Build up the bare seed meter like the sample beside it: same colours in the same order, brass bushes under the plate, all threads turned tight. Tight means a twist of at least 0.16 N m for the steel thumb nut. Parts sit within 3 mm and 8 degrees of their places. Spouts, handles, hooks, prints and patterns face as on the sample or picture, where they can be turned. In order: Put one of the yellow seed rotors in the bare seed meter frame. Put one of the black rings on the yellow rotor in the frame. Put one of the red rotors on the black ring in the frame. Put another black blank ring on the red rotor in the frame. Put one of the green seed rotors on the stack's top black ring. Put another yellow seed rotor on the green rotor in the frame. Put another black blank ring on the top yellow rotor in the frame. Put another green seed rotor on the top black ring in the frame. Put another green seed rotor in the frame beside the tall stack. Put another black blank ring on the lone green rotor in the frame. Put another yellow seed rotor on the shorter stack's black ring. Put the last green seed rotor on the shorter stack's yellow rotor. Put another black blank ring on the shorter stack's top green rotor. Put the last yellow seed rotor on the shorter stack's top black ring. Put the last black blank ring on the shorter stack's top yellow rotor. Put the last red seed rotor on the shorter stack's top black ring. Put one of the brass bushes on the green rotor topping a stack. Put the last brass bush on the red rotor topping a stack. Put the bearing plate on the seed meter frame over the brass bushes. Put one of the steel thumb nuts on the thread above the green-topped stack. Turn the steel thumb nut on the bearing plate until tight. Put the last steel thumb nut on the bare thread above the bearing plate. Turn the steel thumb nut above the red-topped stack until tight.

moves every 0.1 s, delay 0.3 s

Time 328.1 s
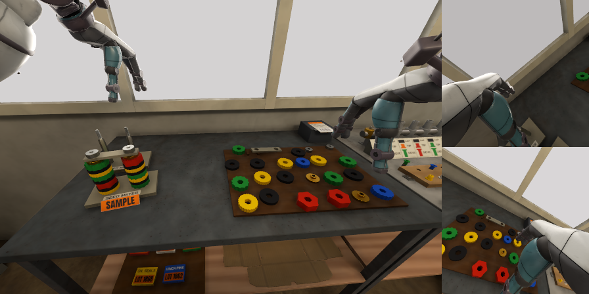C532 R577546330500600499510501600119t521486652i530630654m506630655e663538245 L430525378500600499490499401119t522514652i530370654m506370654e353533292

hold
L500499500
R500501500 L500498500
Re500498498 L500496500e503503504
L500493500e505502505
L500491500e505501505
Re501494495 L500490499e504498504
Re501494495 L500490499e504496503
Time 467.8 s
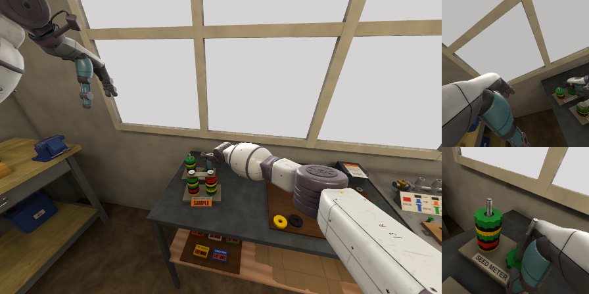C532 R478658440470595494484501599033t522522639i523594641m509556579e565578327 L400532387500600500507500400119t522514652i530370654m506370654e348552293

Rt499500501i500499499
Rt500500501
R501495500t501500500
R502487501t502500500
R512480502t502500499
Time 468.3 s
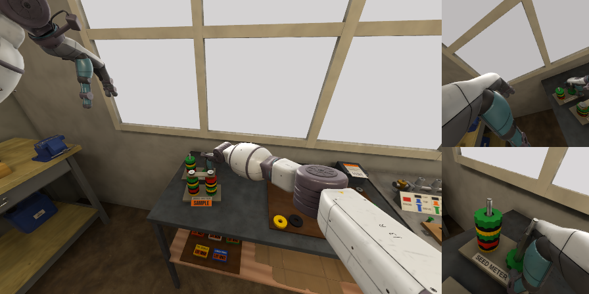C532 R478658440470595494484502599034t520521641i523595642m509556579e565578327 L400532387500600500507500400119t522514652i530370654m506370654e348552293

R527479503i500501500m500499505
R539476500500502500500t501500499m500499514
R540467492499504500500t501503499i500498499m500499511e548479495
R535457484500506501500t501500498i500500499m500500509e553470494
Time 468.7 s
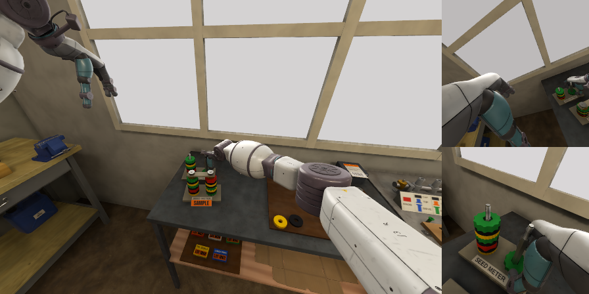C532 R479654440470595494484501599034t522521641i523594642m509556579e567576328 L400532387500600500507500400119t522514652i530370654m506370654e348552293

R529451479500507500500
R525449475499508500500
R523448475499509500500
R527456473499509500500e540473485
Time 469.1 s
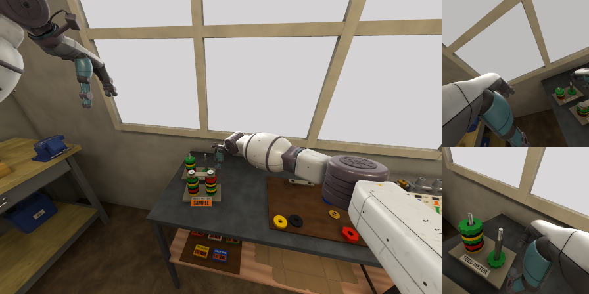C532 R494641438470595496490501599031t523522640i523594641m509554591e585568325 L400532387500600500507500400119t522514652i530370654m506370654e348552293

R532469469499509500500e542478482
R538485464499508500500e545487477
R541502460499508500500e546498473
R542511460499509500500e544503471
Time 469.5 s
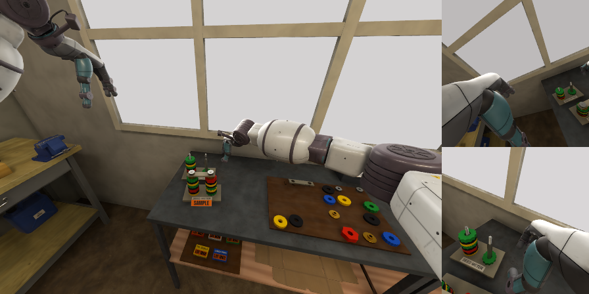C532 R504621428469595500502501600033t523521639i523595641m509554593e603557320 L400532387500600500507500400119t522514652i530370654m506370654e348552293

R542517460499509499500e541506469
R541521460499509499500e539509468
R541521460499508500500e537508466
R541524459499509500500e535509465
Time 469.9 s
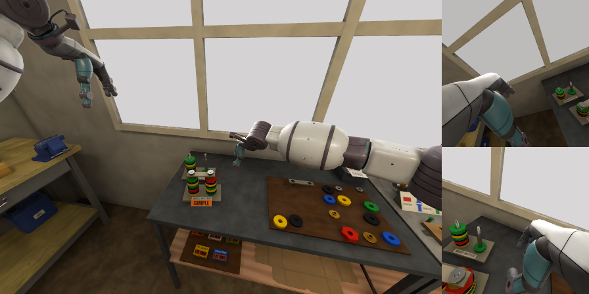C532 R520619413470595504514500599033t523521639i523595641m509554593e621555310 L400532387500600500507500400119t522514652i530370654m506370654e348552293

R542522460499509500500e533509464
R541522460499509499500e531509464
R541523460499509499500e530508462
R540522461500509500500e528507461
